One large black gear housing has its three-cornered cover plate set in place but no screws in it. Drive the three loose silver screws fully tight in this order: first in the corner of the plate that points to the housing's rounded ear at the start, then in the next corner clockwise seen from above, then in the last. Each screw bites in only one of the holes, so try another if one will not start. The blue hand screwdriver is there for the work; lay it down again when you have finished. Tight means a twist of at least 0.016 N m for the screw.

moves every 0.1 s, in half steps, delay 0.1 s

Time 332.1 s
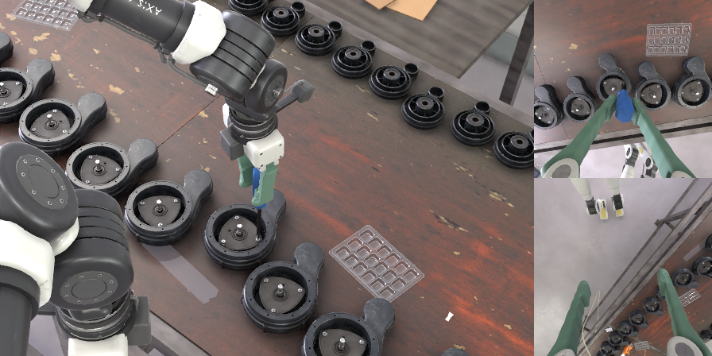C550 R468708354500600500489500599124e462626282 L505761466505599509540506409023e436646460

L500508502507606510500
L498508502507604510500
L498508502507600510500e507490486
L498508502505598510500e504500496
L498508504505598510500e502502500
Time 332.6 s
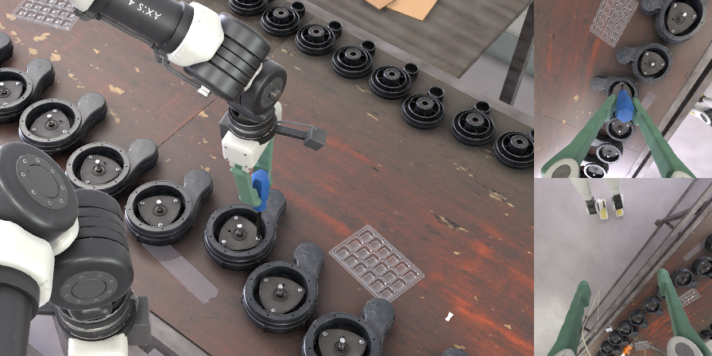C550 R468708354500600500489500599124e462626282 L505762466505599509447511416023e438641454

L498508504505596510500e502504502
L500508502506596508500e504504500
L500508502506596508500e502504500
L500506502504596508500e502504502
L502500502502570506500e500502502
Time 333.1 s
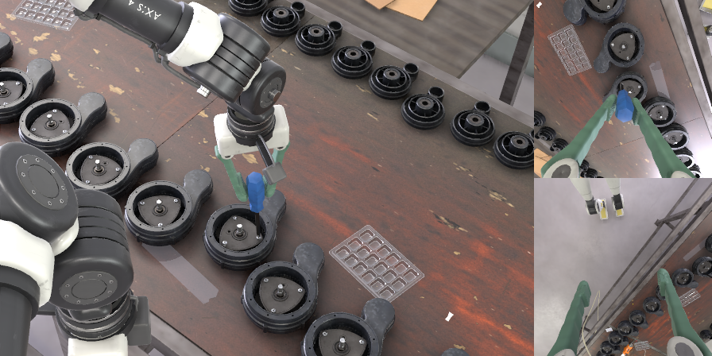C550 R468708354500600500489500599124e462626282 L505762466505599510401506491023e438641454

L502492502502532502500
L502488500500480498500
L502490498498430494500
L500498498496404492500
L500502500495398490500e489526529
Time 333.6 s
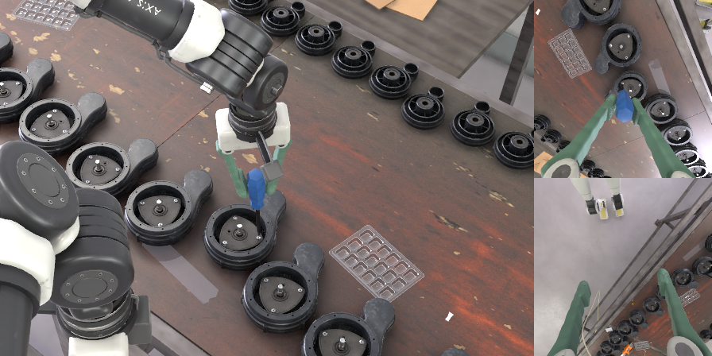C550 R468708354500600500489500599124e462626282 L505760466505599510402506479023e437641455

L500500500493400490500
L500500500493400490500
L500500498496400492500
L502498498496400492500
L502500498495400490500
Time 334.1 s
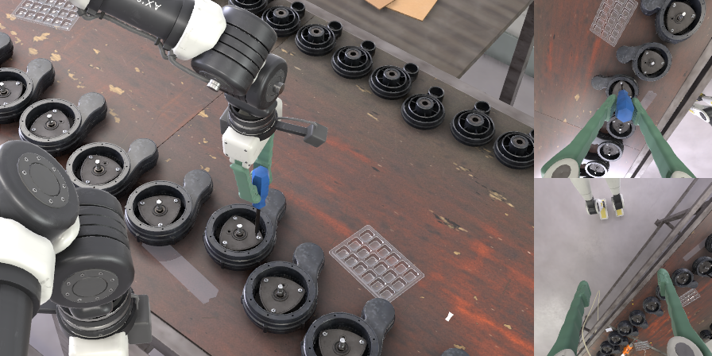C550 R468708354500600500489500599124e462626282 L505760466505599509463510408023e435647461

L500502500495398490500e495522516
L500500502496398492500
L500500502496400492500
L502498500496400492500e499524512
L502500500495400490500
